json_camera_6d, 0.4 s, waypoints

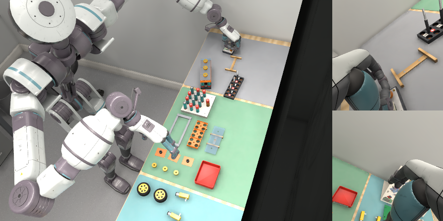R -25 132 1322, 14 56 82, 83 38 -40, 119, tips 21 -14 152, 30 130 154, 6 130 155. L 397 -374 2059, 15 57 81, -85 -34 40, 0, tips 24 -50 132, 29 -64 133, 9 -54 86. Base. Camera 1558, -14 -56 -82
{"right": {"position": [-0.025, 0.132, 1.322], "rotation": [0.536, -0.735, 0.415, 0.833, 0.379, -0.403], "gripper": 0.119, "thumb": [0.021, -0.014, 0.152], "index": [0.030, 0.130, 0.154], "middle": [0.006, 0.130, 0.155]}, "left": {"position": [0.397, -0.374, 2.059], "rotation": [-0.503, 0.746, -0.437, -0.851, -0.339, 0.401], "gripper": 0.000, "thumb": [0.024, -0.050, 0.132], "index": [0.029, -0.064, 0.133], "middle": [0.009, -0.054, 0.086]}, "base": [0.000, 0.000, 0.000]}

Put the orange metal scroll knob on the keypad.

{"right": {"position": [-0.023, 0.131, 1.322], "rotation": [0.536, -0.734, 0.417, 0.833, 0.379, -0.403], "gripper": 0.119, "thumb": [0.021, -0.014, 0.152], "index": [0.030, 0.130, 0.154], "middle": [0.006, 0.130, 0.155]}, "left": {"position": [0.394, -0.379, 2.054], "rotation": [-0.505, 0.745, -0.436, -0.851, -0.344, 0.397], "gripper": 0.000, "thumb": [0.027, -0.067, 0.123], "index": [0.031, -0.049, 0.125], "middle": [0.009, -0.054, 0.082]}, "base": [0.000, 0.000, 0.000]}
